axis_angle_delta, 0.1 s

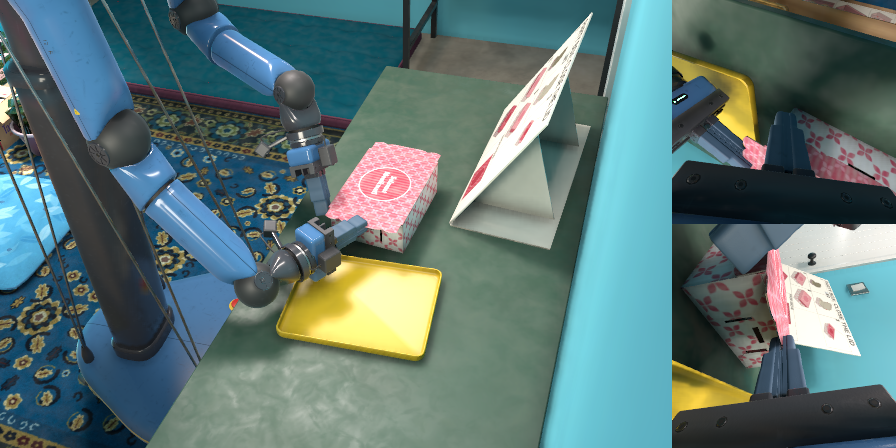R 497 -105 73, 56 83 -3, 0 4 100, 1. L 416 -54 56, 31 -42 -85, 13 91 -40, 0. Base. Camera 764 -1058 956, -23 71 -66, 96 26 -5

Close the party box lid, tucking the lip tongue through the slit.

right position: -0.5 0.1 -0.2; rotation: -0.05 0.35 0.93 1.2; gripper: 0.0
left position: 0.0 0.0 0.2; rotation: -0.26 -0.90 0.34 0.7; gripper: 0.0
base: 0.0 0.0 0.0
